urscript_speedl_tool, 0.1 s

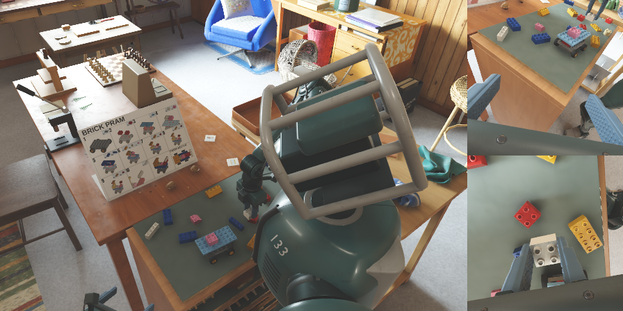R 52 954 847, 0 100 0, 57 0 -82, 31. L -280 906 493, 36 45 82, 91 0 -41, 110. Base. Camera 1055, -1 64 77, 100 1 0

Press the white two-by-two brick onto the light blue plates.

speedl(in_tool([-0.260, 0.029, -0.020, 0.05, -0.05, 0.22]), a=5) # right
rq_move(205) # right
speedl(in_tool([0.000, 0.000, 0.000, 0.00, 0.00, 0.00]), a=5) # left
rq_move(0) # left
set_base([0.000, 0.000, 0.00])
